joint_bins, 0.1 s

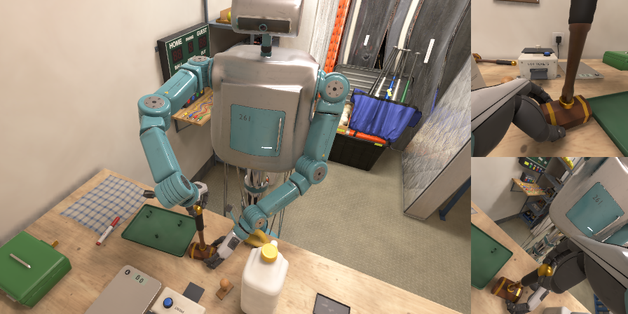R joints 88 11 -103 53 124 -102 -130, 443 -109 1184, 0 0 -100, -99 14 -1, 22, tips 15 29 124, 24 65 125, 6 66 125. L joints 19 1 -48 62 9 -20 63, 442 -83 932, 2 -67 -74, -100 -3 0, 49, tips 15 -13 124, 21 -77 125, 5 -77 125. Torso joints 550. Base. Camera 910 142 1829, -74 -20 -64, -27 96 1

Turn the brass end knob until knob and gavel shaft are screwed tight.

126 144 133 146 131 151 165 18 128 127 128 128 128 128 128 128 128 128 128 128 128 128 128 128 91 128 128 128 128 128 128 128 128 128 128 128 128 128
